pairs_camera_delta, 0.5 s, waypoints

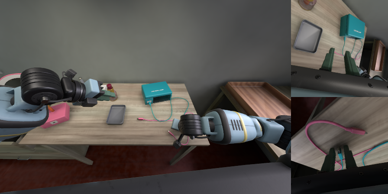R 195 178 545, 14 36 92, -93 -27 25, 22. L -157 -1 423, 46 11 88, 82 -42 -38, 26. Base. Head -5 47. Camera 536, 0 -68 -73

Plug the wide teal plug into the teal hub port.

R: position x=+0 y=-5 z=-5 rotation rx=+0.1 ry=-0.2 rz=+0.6 grip=-22 | L: position x=+1 y=+0 z=+3 rotation rx=-0.2 ry=-0.3 rz=+0.0 | base forward=+0 left=+0 turn_left=+0.0
